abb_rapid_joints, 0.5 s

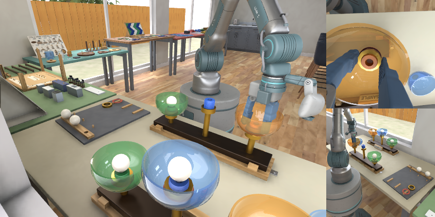R joints -70 23 108 2 45 64, 203 493 155, -1 6 -100, -9 99 6, 54. Torso joints 119. Base. Camera 737 805 484, -43 -79 -44, -88 47 1
MoveAbsJ [-70.0,23.4,107.8,2.0,45.5,63.7], vmax, fine, tool0;
g_MoveTo 54.4;
Set_torso [119.3];
Set_base [0.0,0.0,0.0];

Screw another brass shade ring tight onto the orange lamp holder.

MoveAbsJ [-69.2,23.1,108.5,-1.7,44.3,109.8], vmax, fine, tool0;
g_MoveTo 45.4;
